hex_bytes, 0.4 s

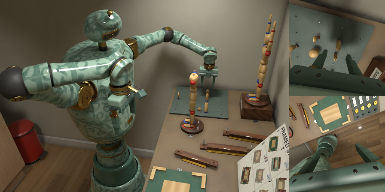R -106 545 701, 1 100 0, -39 1 -92, 110. L 345 839 1397, 0 100 2, 97 1 -26, 57. Base. Camera 953, -4 54 84, 100 7 0

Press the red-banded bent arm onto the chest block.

80080080080080080000086481585D8007D97FE7B5800800800
